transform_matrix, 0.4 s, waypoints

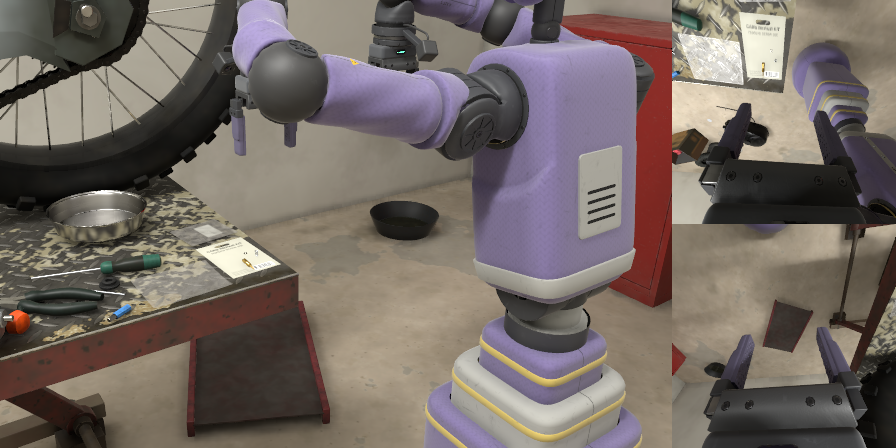R 323 59 191, -1 0 -100, 0 100 0, 68. L 276 317 174, -1 0 -100, 0 -100 0, 68. Camera -538 761 447, 75 -52 -39, -56 -83 2
right matrix: -1.000 0.000 -0.007 0.323 0.000 1.000 0.001 0.059 0.007 0.001 -1.000 0.191; gripper: 0.068
left matrix: 1.000 -0.001 -0.008 0.276 -0.001 -1.000 0.003 0.317 -0.008 -0.003 -1.000 0.174; gripper: 0.068

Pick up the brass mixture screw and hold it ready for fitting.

right matrix: -1.000 0.001 -0.008 0.322 0.001 1.000 0.000 0.059 0.008 0.000 -1.000 0.097
left matrix: 1.000 -0.001 -0.009 0.276 -0.001 -1.000 0.003 0.316 -0.009 -0.003 -1.000 0.080
